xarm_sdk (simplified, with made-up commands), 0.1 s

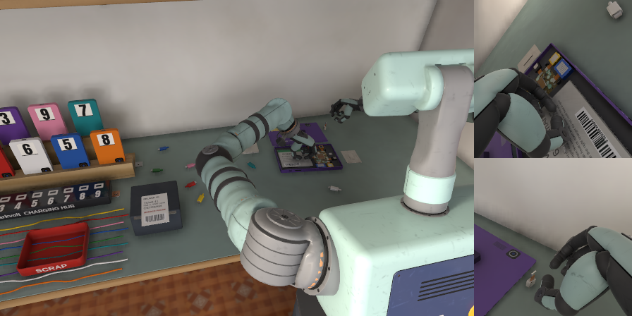R 723 -200 46, 6 52 -85, 99 6 11, 4, tips 15 27 90, 15 52 91, 6 36 62. L 577 -28 5, 0 0 -100, 13 99 0, 1, tips 14 -30 90, 16 -49 90, 5 -36 60. Base. Camera -176 375 683, 75 -18 -63, -23 -97 1
right.set_servo_cartesian([722.7, -199.8, 46.5, 172.8, -31.2, 97.2])
right.set_gripper_position(45)
right.move_thumb(14.9, 27.3, 90.0)
right.move_index(15.3, 51.8, 91.4)
right.move_middle(5.6, 36.5, 62.1)
left.set_servo_cartesian([576.7, -28.0, 4.8, -179.8, -0.1, 172.6])
left.set_gripper_position(6)
left.move_thumb(14.5, -29.5, 89.6)
left.move_index(15.5, -49.0, 90.3)
left.move_middle(5.4, -36.3, 60.5)
base.move(0.0, 0.0, 0.0)

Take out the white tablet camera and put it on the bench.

right.set_servo_cartesian([723.8, -197.9, 45.8, 171.8, -28.9, 103.0])
right.move_thumb(14.8, 27.4, 90.0)
right.move_index(15.3, 52.3, 91.7)
right.move_middle(5.6, 36.5, 62.2)
left.set_servo_cartesian([576.8, -28.0, 3.0, -179.9, -0.1, 172.6])
left.set_gripper_position(23)
left.move_thumb(14.8, -29.1, 90.3)
left.move_index(15.4, -49.8, 90.8)
left.move_middle(5.3, -36.3, 60.2)
base.move(0.0, 0.1, 0.0)
